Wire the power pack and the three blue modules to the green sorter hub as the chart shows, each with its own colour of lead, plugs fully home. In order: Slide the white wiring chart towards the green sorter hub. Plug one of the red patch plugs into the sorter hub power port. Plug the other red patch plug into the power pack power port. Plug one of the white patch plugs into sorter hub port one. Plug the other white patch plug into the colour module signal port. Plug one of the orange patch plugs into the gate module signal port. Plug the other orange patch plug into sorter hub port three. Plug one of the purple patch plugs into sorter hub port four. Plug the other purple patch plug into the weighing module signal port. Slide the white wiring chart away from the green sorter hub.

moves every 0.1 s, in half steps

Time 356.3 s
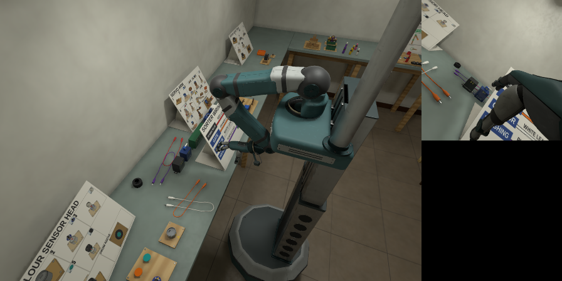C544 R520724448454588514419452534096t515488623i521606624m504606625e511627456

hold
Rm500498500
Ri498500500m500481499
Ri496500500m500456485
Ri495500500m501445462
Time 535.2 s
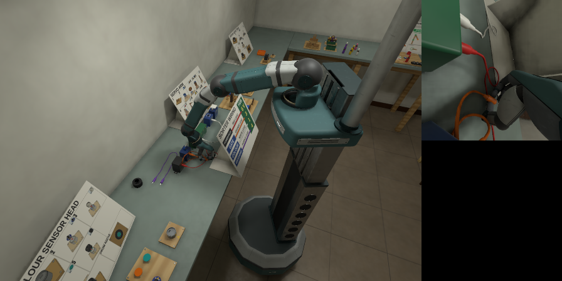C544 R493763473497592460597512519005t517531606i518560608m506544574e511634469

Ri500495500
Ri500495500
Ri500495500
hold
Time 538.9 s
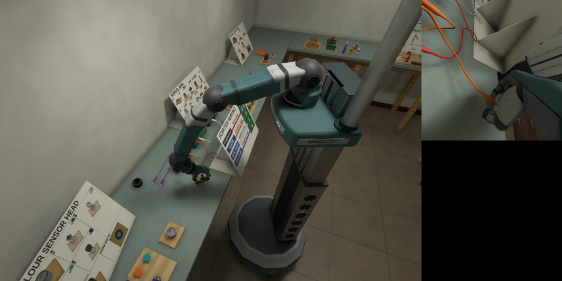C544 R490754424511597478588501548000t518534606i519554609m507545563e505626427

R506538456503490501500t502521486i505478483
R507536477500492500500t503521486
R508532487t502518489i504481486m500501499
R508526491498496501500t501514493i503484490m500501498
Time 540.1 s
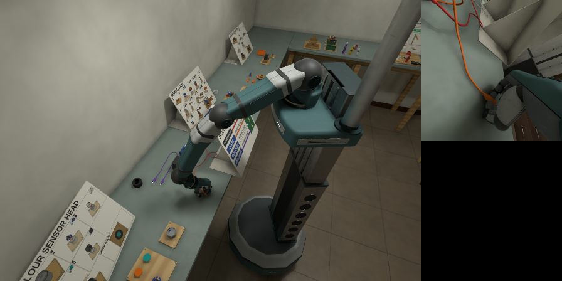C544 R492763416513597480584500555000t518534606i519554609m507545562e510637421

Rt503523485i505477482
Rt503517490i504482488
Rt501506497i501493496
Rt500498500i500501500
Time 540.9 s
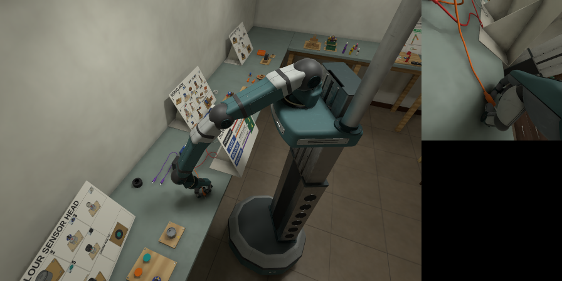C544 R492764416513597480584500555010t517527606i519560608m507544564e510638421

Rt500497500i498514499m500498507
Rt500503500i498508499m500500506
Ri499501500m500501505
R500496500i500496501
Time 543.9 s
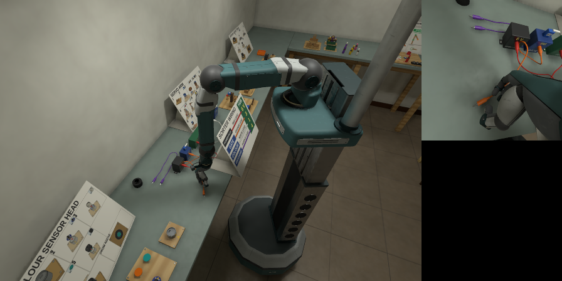C544 R490752421521582447452556568015t517526606i517568608m507544574e502605431

R497502505508434535500
R497502503512434536500
R498502501515434537500
R500502500519436538500
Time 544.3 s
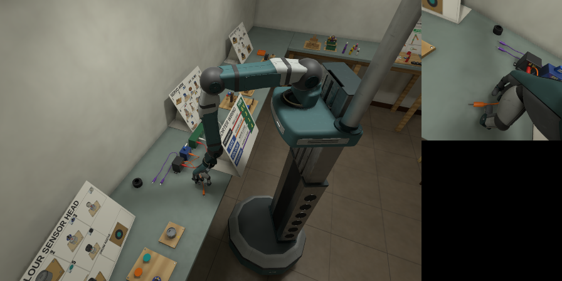C544 R490752422519592466413532538015t517526606i517568608m507544574e502607432

R502502499523438537500
R502502499524442534500
R502504499525450532500
R502504499521462525500
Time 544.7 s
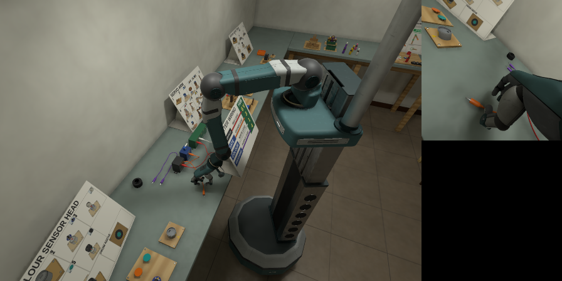C544 R489753423505599488400505503015t517526606i517568608m507544574e503612431

R502502499514476516500
R502502499507488508500
hold
hold
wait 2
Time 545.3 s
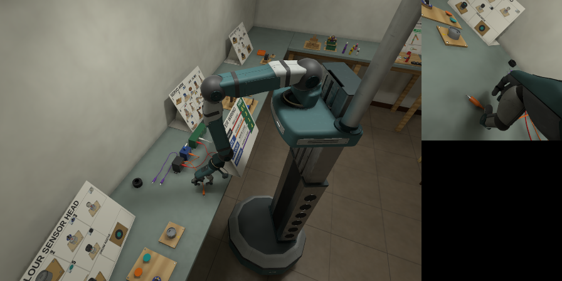C544 R489753423500600493400500495015t517526606i517568608m507544574e503614430

hold
hold
R503514489500496500500
R505528477500494500500
R506536473500492500500
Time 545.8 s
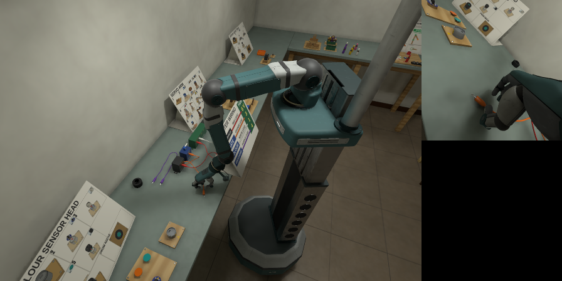C544 R490757420501600493400500492015t517526606i517568608m507544574e503617428

R503540476500494500500
R502536487
R501528496
hold
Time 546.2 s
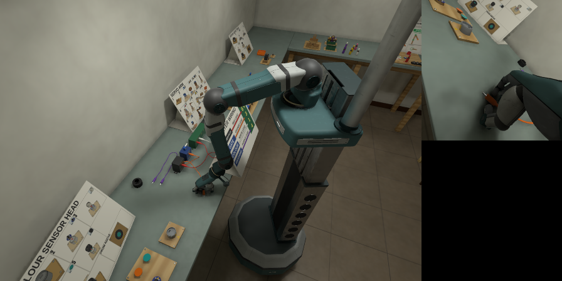C544 R490764418501600493401500490015t517526606i517568607m507544574e505624426

R500504500
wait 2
Rt501504500i501495500
hold
Ri501495500
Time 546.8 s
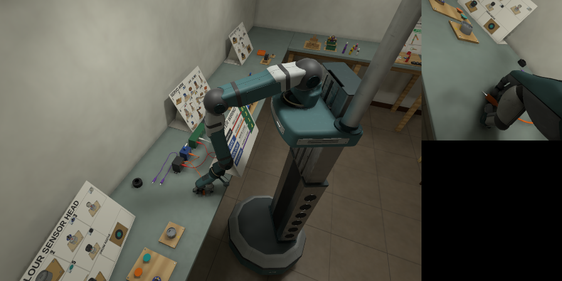C544 R490764418501600493401500490011t517528606i518564607m507544574e505625426

Rt500503500i500495500
hold
Rt500502500i500496500
Rt500503500i500495500
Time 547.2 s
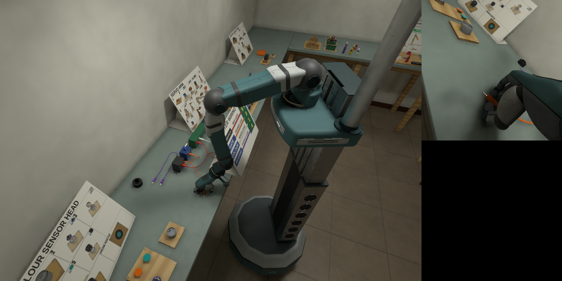C544 R490764418501600493401500490005t517531606i518559607m507544574e505625426

Rt500503500
Rt500504500i500496500
Rt501506496i501494496m500500499
Rt502514492i503486491m500500497
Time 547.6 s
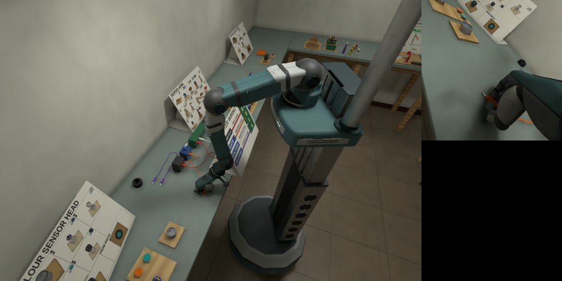C544 R490764418501600493401500490001t517534606i519557608m507544574e505625426

Rt503520487i505481486
Ri504482487m500500497
Rt503520488i505480487m500500497
Rm500500497
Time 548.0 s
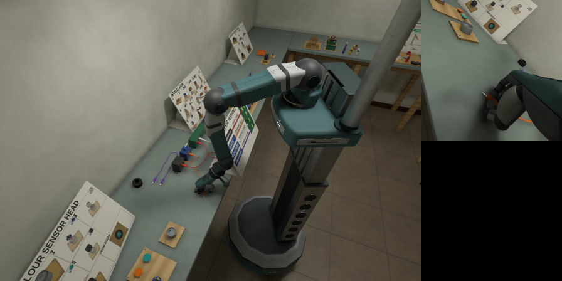C544 R490764418501600493401500490000t518536605i519556607m507544570e505625426

Rm500500497
Ri505480486m500500497
R500498500
R500480500i505480485m500500497
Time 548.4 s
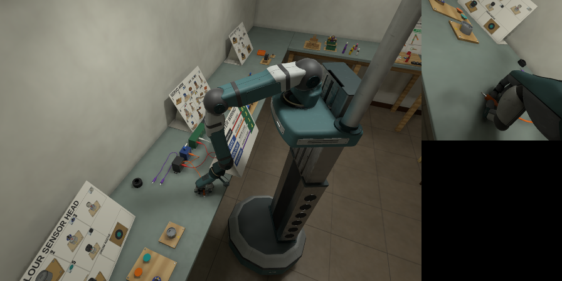C544 R490764418501600493401500490000t518536605i519555608m507544566e505624426

R497460503499504496500
R491452516496514487500
R484456527492524477500m500501498
R478466535492532471500
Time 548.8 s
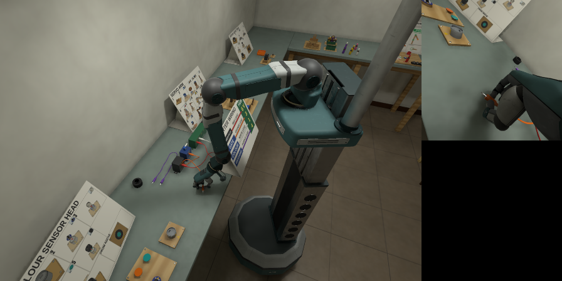C544 R489755421509599490400509499000t518536605i519555608m507544564e503613428

R475474540491536467500
R477478544491540467500
R477478546491542467500
R481480551492544469500
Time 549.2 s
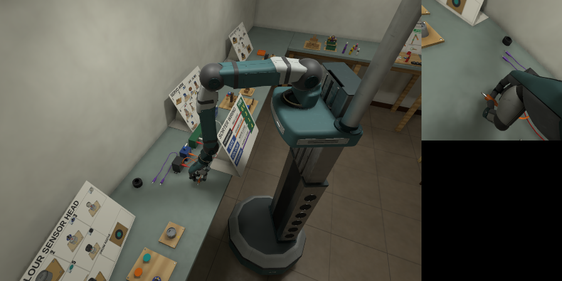C544 R485750429527594478409532526000t518536605i519555608m507545563e502604437

R484480558493546473500
R490482565492548477500
R496484569494550481500
R501486573493552485500
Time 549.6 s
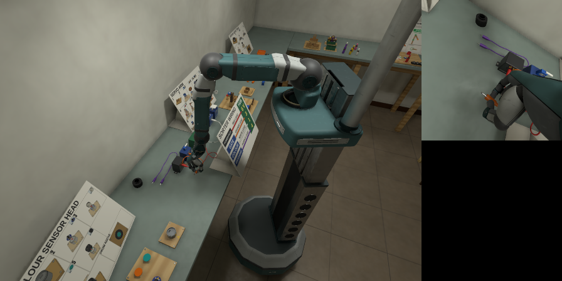C544 R483746441532587462430549553000t518536605i519555608m507545563e502600447

R505486578494554487500
R512490580495554491500
R517492581496554495500
R518492580497554499500
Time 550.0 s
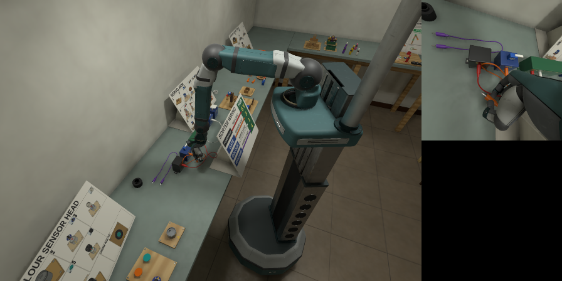C544 R484744457519583448460555573000t518536605i519555608m507545563e504597461

R518490580497554499500
R520492580497554499500
R520492578497554499500
R517492577497552499500
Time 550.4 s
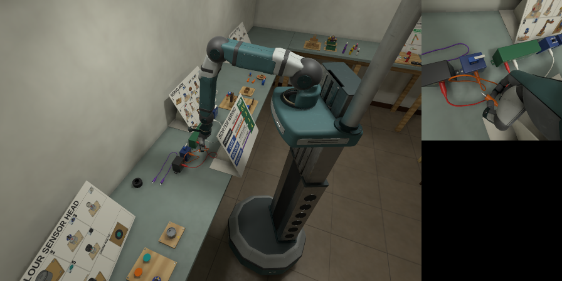C544 R487742473497582442492557582000t518536605i519555608m507545563e509596474

R516492573497550499500
R513494559497540499500
R512496542497528499500
R506498523500514500500
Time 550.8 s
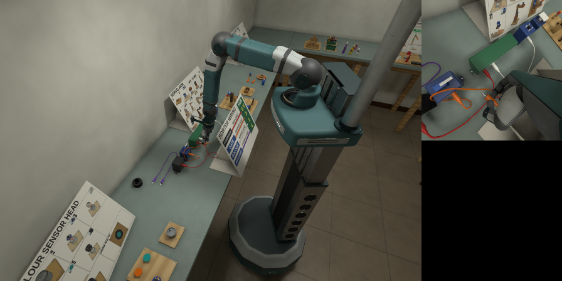C544 R490740486480581444517559579000t518536605i519555608m507545563e513595483

hold
R500500500
Rt502519489i505480484
hold
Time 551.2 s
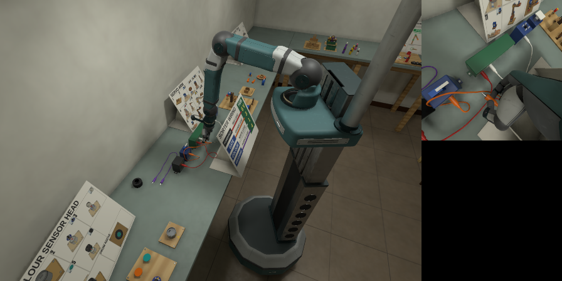C544 R490740487479581445518559579000t518536605i519555608m507545563e514595484

hold
R506504513500504500500
R511508528500506500500
R516510535500508500500
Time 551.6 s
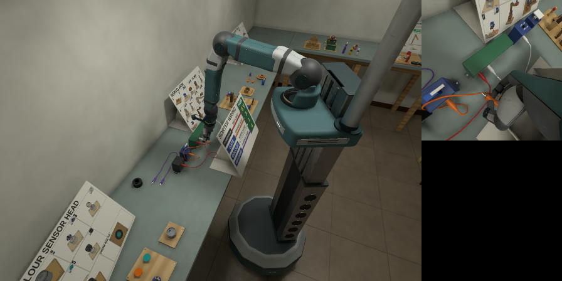C544 R491741489478581445520559578000t518536605i519555608m507545563e515595486

R516512537500508500500
R516512535500508500500
R516510535501508502500
R516510537503508501500
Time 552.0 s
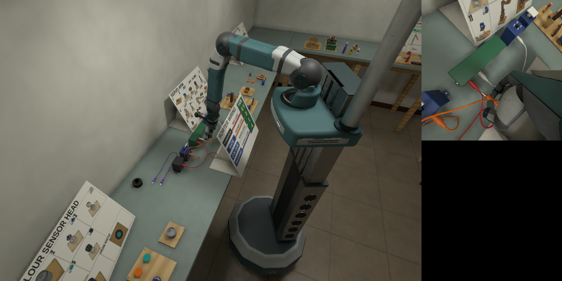C544 R494744497475581447524559577000t518536605i519555608m507545563e518598491

R516512537501508502500
R515510533500508500500
R514508529500506500500
R508504518
